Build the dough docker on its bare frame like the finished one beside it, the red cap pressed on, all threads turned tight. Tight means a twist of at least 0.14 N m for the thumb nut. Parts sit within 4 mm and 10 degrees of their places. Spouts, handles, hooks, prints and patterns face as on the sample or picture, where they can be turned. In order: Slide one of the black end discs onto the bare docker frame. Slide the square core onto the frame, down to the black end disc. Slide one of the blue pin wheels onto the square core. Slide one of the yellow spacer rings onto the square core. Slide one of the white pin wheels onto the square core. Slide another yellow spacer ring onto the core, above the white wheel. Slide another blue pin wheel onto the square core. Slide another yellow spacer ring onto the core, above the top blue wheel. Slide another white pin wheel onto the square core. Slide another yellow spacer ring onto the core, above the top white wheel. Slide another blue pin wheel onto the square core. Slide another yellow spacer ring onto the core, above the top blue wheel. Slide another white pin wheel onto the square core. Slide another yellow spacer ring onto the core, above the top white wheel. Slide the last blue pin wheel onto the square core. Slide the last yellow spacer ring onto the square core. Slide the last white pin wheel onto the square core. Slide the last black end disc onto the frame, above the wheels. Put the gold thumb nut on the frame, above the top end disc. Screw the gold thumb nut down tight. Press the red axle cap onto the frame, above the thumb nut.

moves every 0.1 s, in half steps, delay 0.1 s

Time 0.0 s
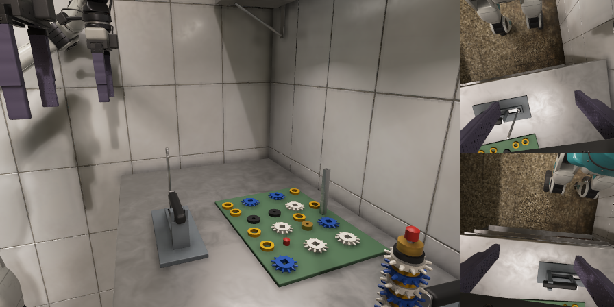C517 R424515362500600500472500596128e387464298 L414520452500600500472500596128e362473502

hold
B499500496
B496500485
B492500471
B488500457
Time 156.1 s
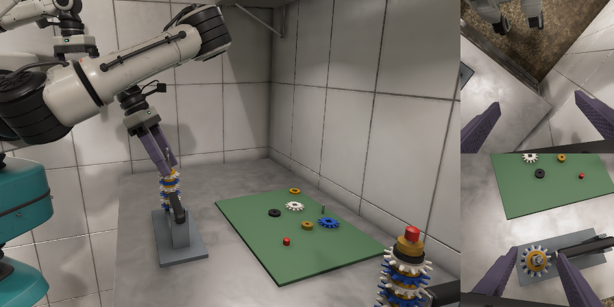C517 R458565435542591497495500400067e488484394 L381520482500600500408500539128e309472474

R525420496
R555440491500502500500e518490441
R583472488500504500500e528510431
R599498488e532530431
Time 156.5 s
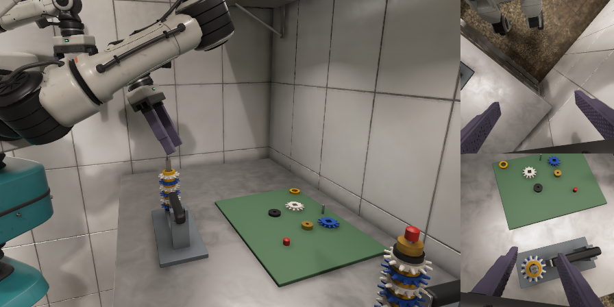C517 R465551434542591498494500400067e490480384 L381520482500600500408500539128e309472474

R599514488500502500500e530538437
R597522487501504498500
R597526487
R597530487499504497500
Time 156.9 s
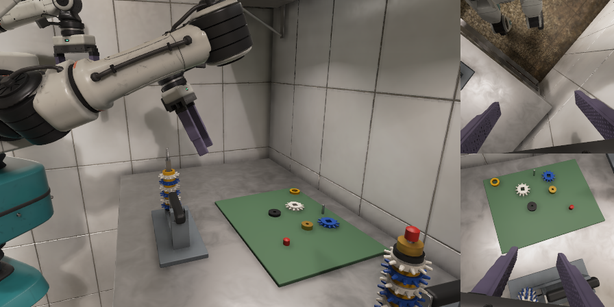C517 R486552432541591497491500400067e497488370 L381520482500600500408500539128e309472474

R596534489
R593536490501504498500
R594538488e506526468
R594540488501504498500e503520474
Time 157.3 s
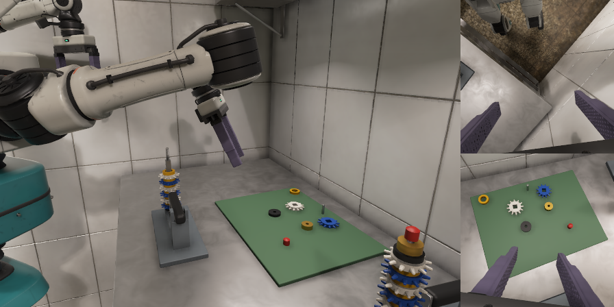C517 R508560429541591495488500401067e500496360 L381520482500600500408500539128e309472474

R592540489
R590542489501504498500
R590544489e503528491
R592544489501502498500
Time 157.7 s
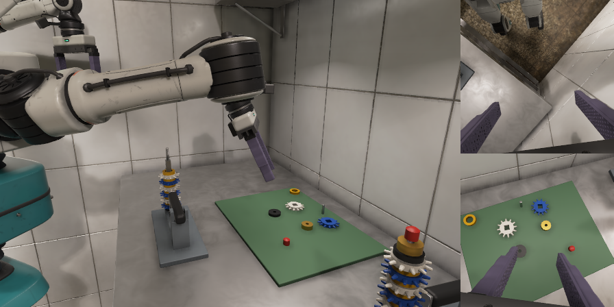C517 R528569426541591494486500401067e501501356 L381520482500600500408500539128e309472474

R589546490501502498500
R588548492501504498500
R586550492
R584550493503502499500
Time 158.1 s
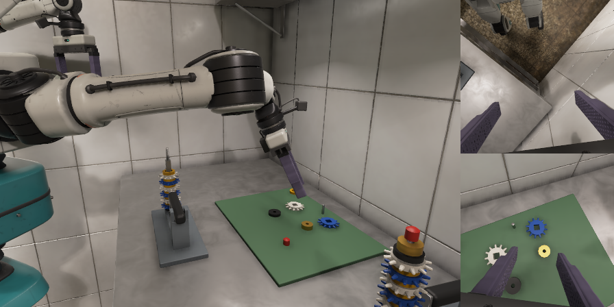C517 R548579424541591492483499401067e501505357 L381520482500600500408500539128e309472474

R577552493
R559546496
R539536499
R516520502
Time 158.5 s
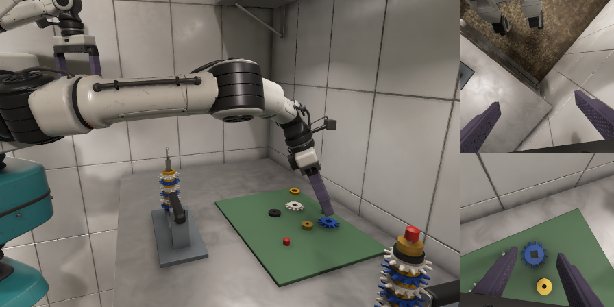C517 R565590421541591492482500402067e502509363 L381520482500600500408500539128e309472474

R503506503
hold
R499500502
R500504500
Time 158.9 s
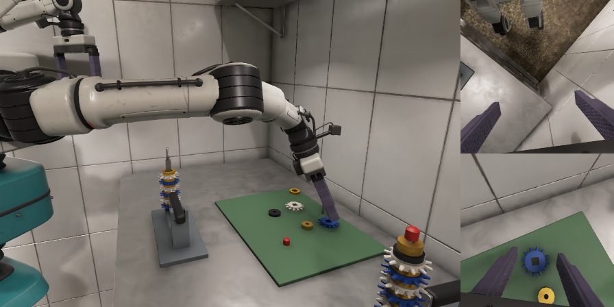C517 R567593422542591493482500402067e502510365 L381520482500600500408500539128e309472474

R500518500
R499532502
R499536502
R499528502
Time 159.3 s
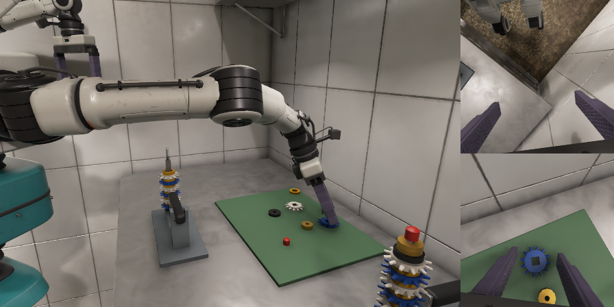C517 R567596422542591493482500402067e502511366 L381520482500600500408500539128e309472474

R500516500
hold
hold
hold
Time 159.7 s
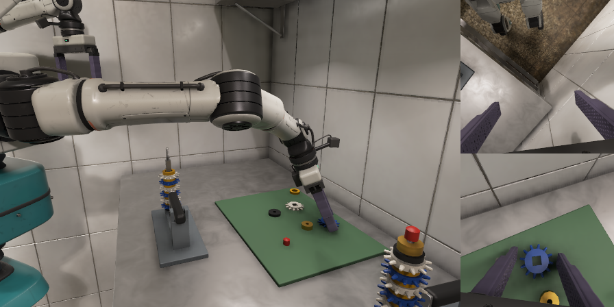C517 R567601422542591493482500402067e502512367 L381520482500600500408500539128e309472474

R500498500500500500485
hold
R500500500
hold
hold
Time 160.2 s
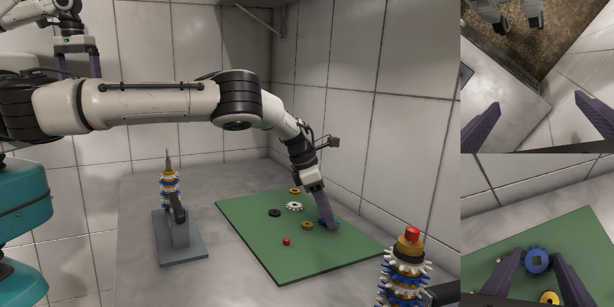C517 R567600422542591493482500402056e502512367 L381520482500600500408500539128e309472474

hold
R498488499500500500496
R496464500
R482442504500498500500
R457426505499496502500
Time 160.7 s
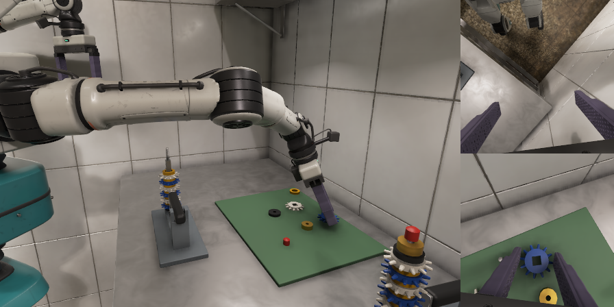C517 R566595422542591493482500402056e502511366 L381520482500600500408500539128e309472474

R438424507499496502500
R426430511498494499500
R417438512498494499500
R412444512499494502500
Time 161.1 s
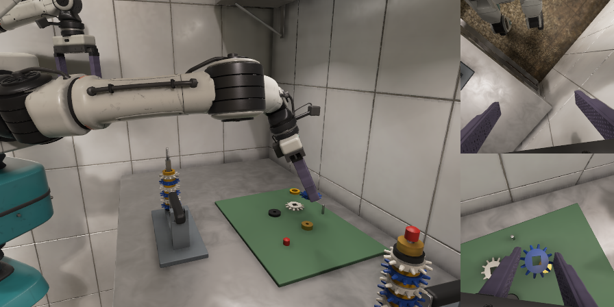C517 R552579424543590495487500401056e502508357 L381520482500600500408500539128e309472474

R408448511499494502500
R406452512499494502500e498484495
R406456512499494502500e498480506
R403458513497492501500
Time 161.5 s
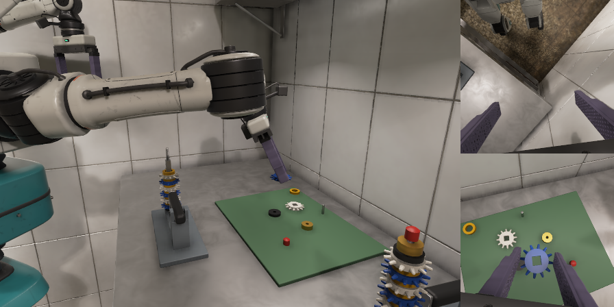C517 R532567426543590497492501400056e501505353 L381520482500600500408500539128e309472474

R401462514499492502500
R401464514499492502500
R401464514499492502500
R399466514499494502500e495468541
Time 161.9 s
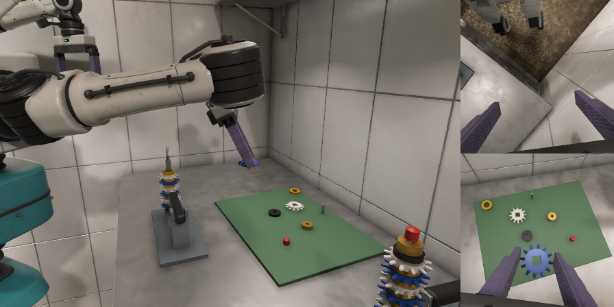C517 R510558429543590500498501400056e501502356 L381520482500600500408500539128e309472474

R397468513497494503500e493460547
R397470513497492503500e489460552
R398472515499494502500e485460558
R399474514499494502500e481460563
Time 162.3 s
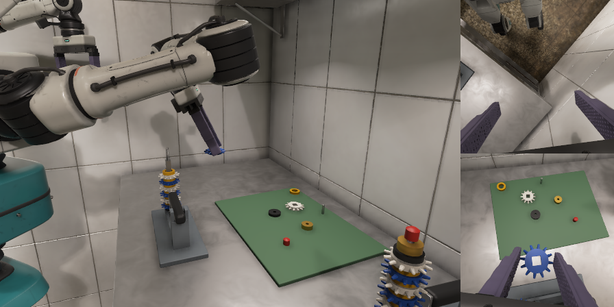C517 R488551432543590501503500400056e499494365 L381520482500600500408500539128e309472474

R396478515499494502500e473452567
R397482513499496502500e463440565
R410490511499496502500e461448558
R431502508e470470546
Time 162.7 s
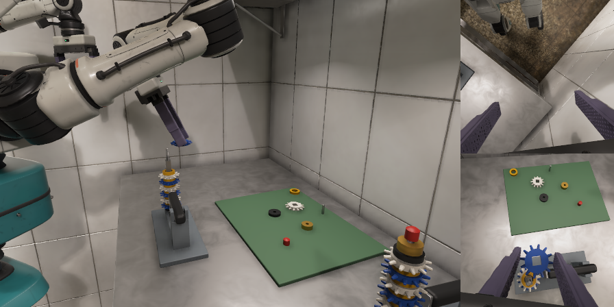C517 R466546435543590503507500400056e493483380 L381520482500600500408500539128e309472474

R457508505
hold
R497502501
R500500500
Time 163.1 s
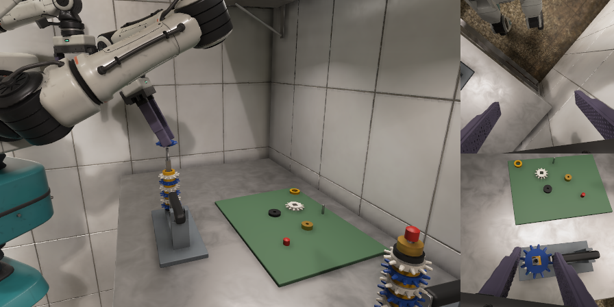C517 R459547435542591503508500400056e489479387 L381520482500600500408500539128e309472474

hold
R500510500
R500532500500502500500
R500544500
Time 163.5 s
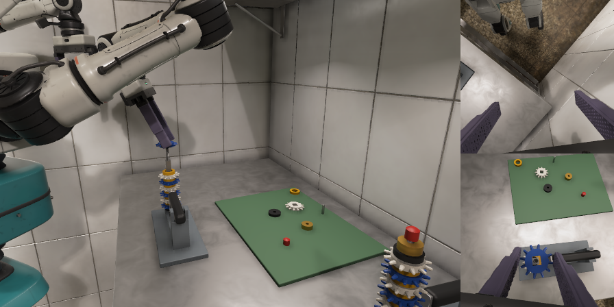C517 R458549435542591503508500400056e489479387 L381520482500600500408500539128e309472474

R500546500
R500538500
R500526500
R500514500
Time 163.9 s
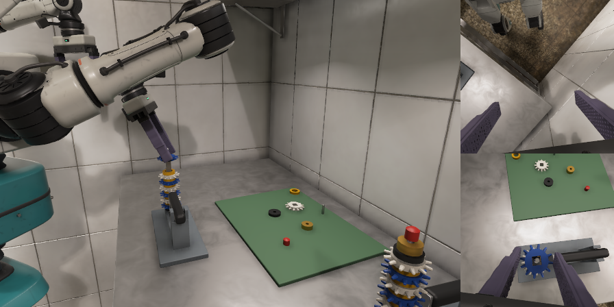C517 R459558435542591503507500400056e490483390 L381520482500600500408500539128e309472474

hold
hold
hold
R500514500
R500530500e499506508
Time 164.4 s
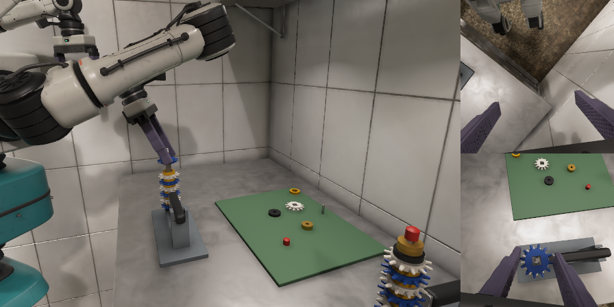C517 R458559435542591503507500400056e490484390 L381520482500600500408500539128e309472474

R500532500
R498522499
R498512499
hold
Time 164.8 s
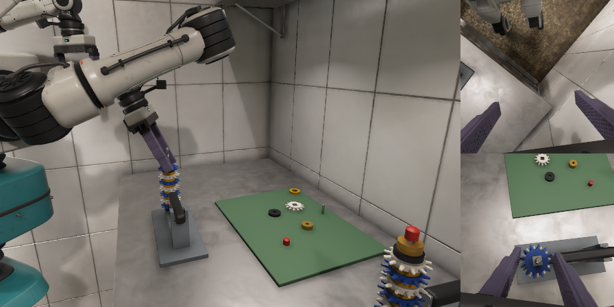C517 R458565435542591503507500400056e490486392 L381520482500600500408500539128e309472474

hold
R500500500500500500511
hold
hold
hold
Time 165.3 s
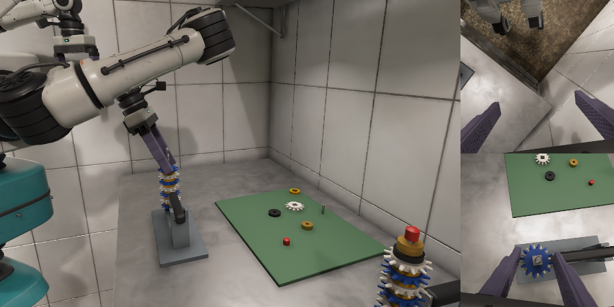C517 R458566435542591503507500400058e490486392 L381520482500600500408500539128e309472474

hold
hold
R500496500
R500476500
R504454501
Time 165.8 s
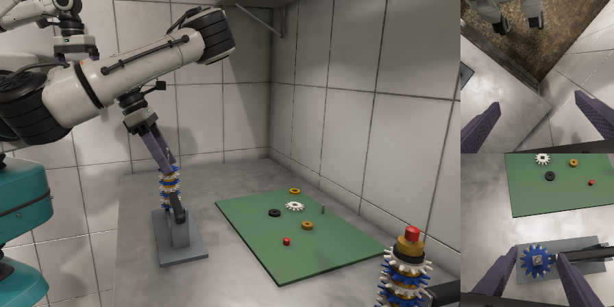C517 R458565435542591503507500400067e490486392 L381520482500600500408500539128e309472474

R519434507500496500500
R537428516500494500500
R565452526500492500500
R587484535500490500500e521516456
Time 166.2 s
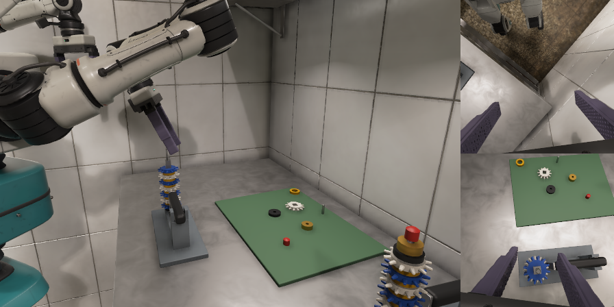C517 R464551438542591505510500401067e491482386 L381520482500600500408500539128e309472474

R597510536500488500500e521524461
R597520538501486498500
R595528537501486498500
R593534537501486498500
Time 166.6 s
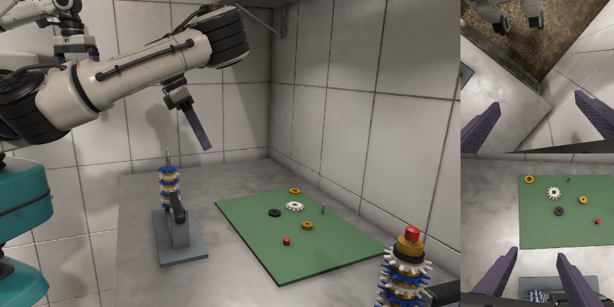C517 R485553446541591508520500402067e496487377 L381520482500600500408500539128e309472474

R590538538501486498500
R590540538501484498500
R590542538503484499500
R589544537503484499500e504518500
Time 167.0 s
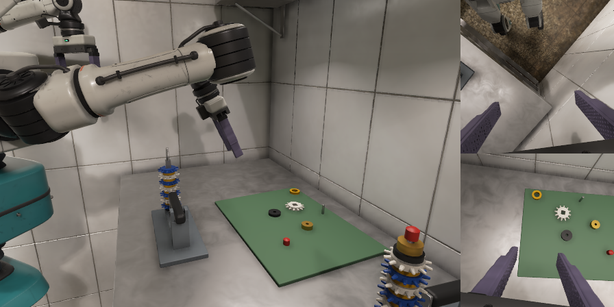C517 R505561454540591512530499405067e498494374 L381520482500600500408500539128e309472474

R589546537501484498500
R587548537501484498500
R587550537503486499500
R585550536503486499500
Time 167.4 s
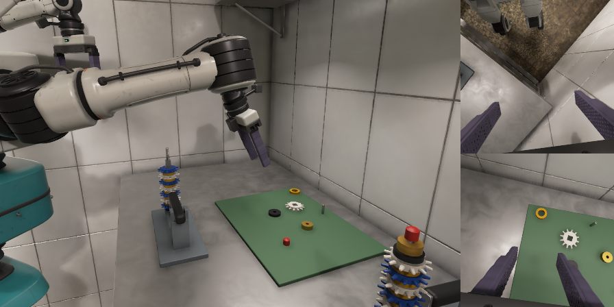C517 R525571462538591516541499409067e499499376 L381520482500600500408500539128e309472474

R582552537503486499500
R582554537503488499500
R580556536501488498500
R575556534501490498500
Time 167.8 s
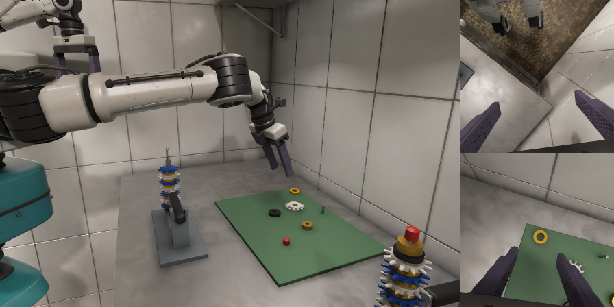C517 R544582470536591520549500413067e498505384 L381520482500600500408500539128e309472474

R556550527
R536542518503498499500
R517524511
hold
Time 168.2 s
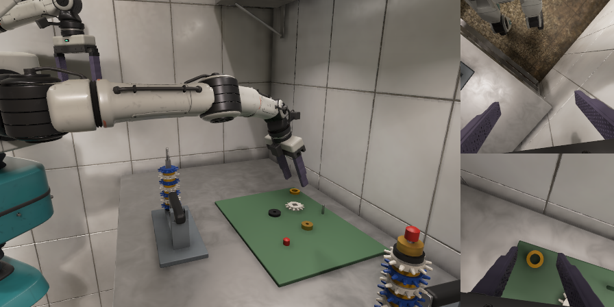C517 R555592474535591522553500415067e494515396 L381520482500600500408500539128e309472474

hold
hold
R499518502501500498477
R499536502
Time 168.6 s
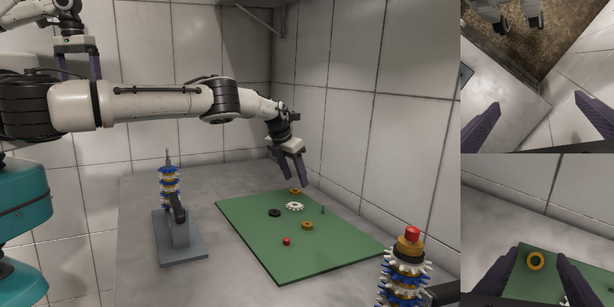C517 R555593475536591522553500415067e493515397 L381520482500600500408500539128e309472474

R497538501
R499528502
R500516500
hold
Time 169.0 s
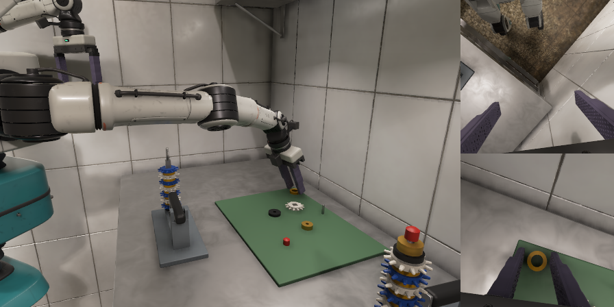C517 R555600475536590522553500415044e493519398 L381520482500600500408500539128e309472474

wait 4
R500500500500500500485
hold
hold
hold
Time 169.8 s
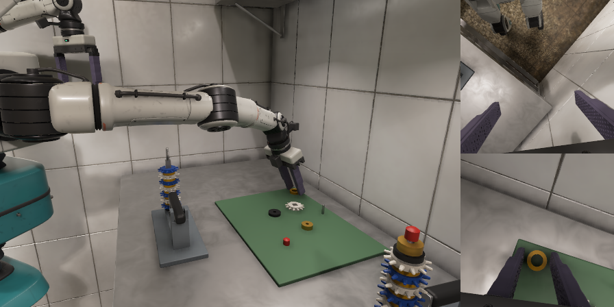C517 R555600475536590522553500415044e492520398 L381520482500600500408500539128e309472474

hold
hold
R498488499500500500495e503484499
R494468498500502500500
R478448492499506502500
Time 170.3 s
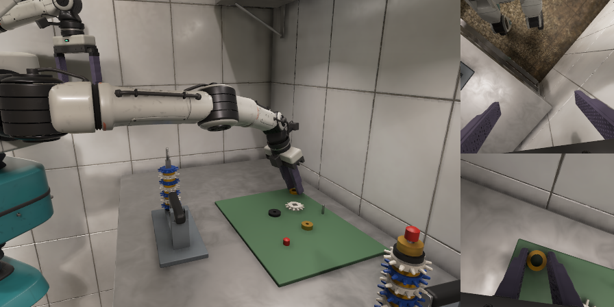C517 R555600475536590522553500415033e493518398 L381520482500600500408500539128e309472474

R456438481499508502500
R439434475500510500500
R428440469500514500500
R423446467499516502500
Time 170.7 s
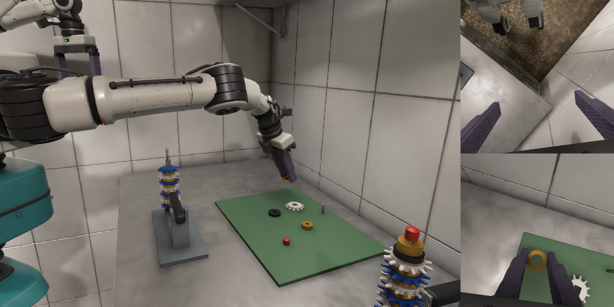C517 R546586471538590521548500412033e497508388 L381520482500600500408500539128e309472474

R420448468497516501500
R418452467497518501500e501466475
R419454466497518501500e499468480
R417456465499518502500e498472482
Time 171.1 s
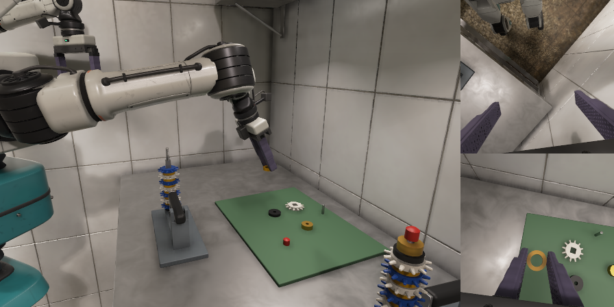C517 R529575464540590516536500407033e499500379 L381520482500600500408500539128e309472474

R416456467499518502500
R414458466497518501500
R414460466497520501500
R414460466497520501500
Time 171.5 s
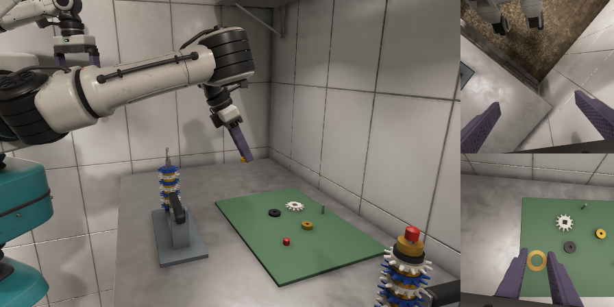C517 R513566457542590512525501403033e498495376 L381520482500600500408500539128e309472474

R413462465497518501500
R411462465499518502500
R411464465499516502500e484468520
R411466465497516501500e480464525
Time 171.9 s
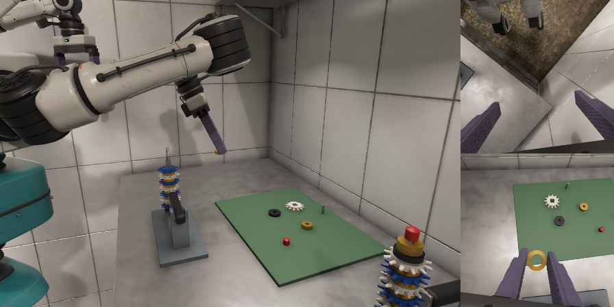C517 R491556448543590505510501400033e496490378 L381520482500600500408500539128e309472474

R410468466497516501500e479464528
R410470466497514503500e476466530
R411472465497512503500
R419482470499508502500
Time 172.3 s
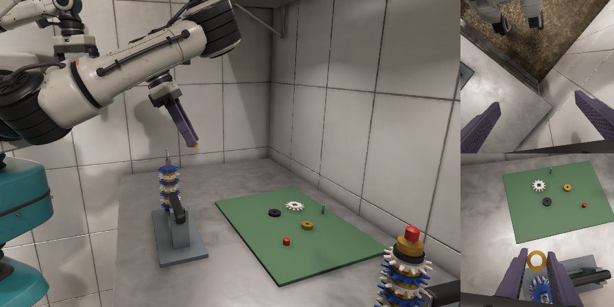C517 R472549441543590500499500400033e492482384 L381520482500600500408500539128e309472474

R440496478499504502500
R463504486
hold
R496500500
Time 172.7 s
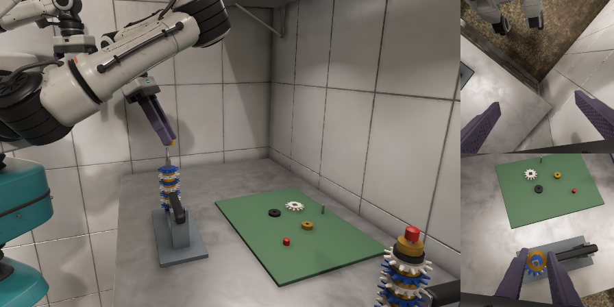C517 R459547435543590498495500400033e488478388 L381520482500600500408500539128e309472474

hold
hold
R499522502
R499542502
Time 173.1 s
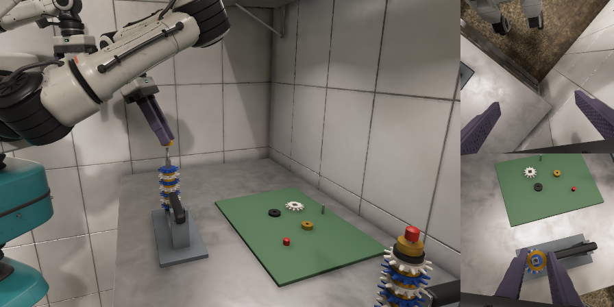C517 R458547435542591498495500400033e487478389 L381520482500600500408500539128e309472474

R500548500
R500542500
R500532500e502506507
R500520500
